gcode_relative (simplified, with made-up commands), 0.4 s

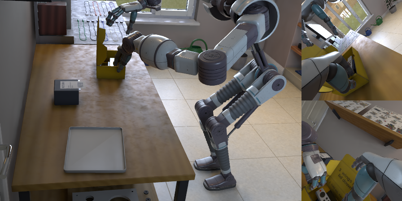R 699 -111 1003, 43 13 -89, 85 28 45, 107, tips 21 -6 153, 30 121 154, 5 122 154. L 714 26 828, 26 -15 -95, -1 99 -16, 6, tips 21 -42 153, 30 -67 154, 6 -71 155. Base. Camera 1028 1817 1633, -24 -85 -48, -97 22 9

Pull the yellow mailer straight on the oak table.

T1 G91 G1 X0.0 Y0.0 Z0.0 A0.0 B0.0 C0.0 S107.0
T2 G91 G1 X-5.0 Y2.8 Z0.0 A0.0 B0.0 C1.5 S0.0
